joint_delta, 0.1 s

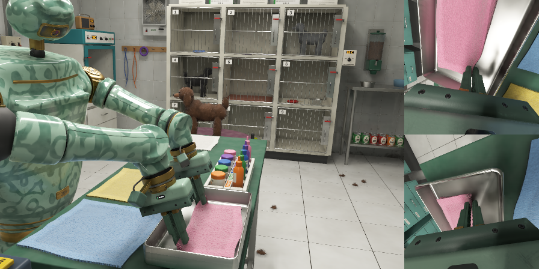R joints 105 39 -105 103 -132 79 -46, 579 -176 33, 34 2 -94, -94 -5 -34, 6. L joints 77 12 -70 92 86 -120 23, 567 20 35, 35 0 -94, -93 -7 -35, 4. Torso joints 237. Base. Camera 794 -823 430, -25 94 -24, 96 27 3

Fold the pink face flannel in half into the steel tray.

R496501498507494499507501 L495502496507496501506496 B500500500
